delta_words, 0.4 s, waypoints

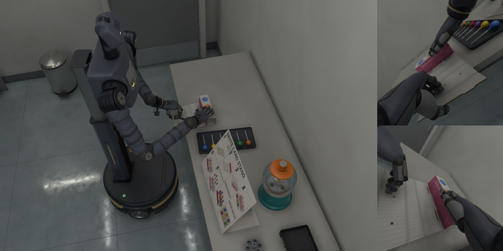R -20 1671 1375, 13 97 20, 44 -24 87, 31, tips 55 104 74, 26 144 96, 4 155 100, -18 145 97, -40 122 85. L -174 1679 1441, 17 98 3, -96 18 -21, 33, tips 15 -19 125, 21 -68 125, 4 -67 125, -13 -68 122, -27 -70 110. Base. Camera 2453, -4 78 63, 100 6 0

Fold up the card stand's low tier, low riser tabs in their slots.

R left 5 down 30 near 8 tipnear 7 tipleft 5 close 15t501500500i499484515m500472523r501490510l500500500 L right 8 up 1 away 2 tipnear 3 tipleft 18 close 18t501485497i500504499m500501499r500505500l500506500 B500500500
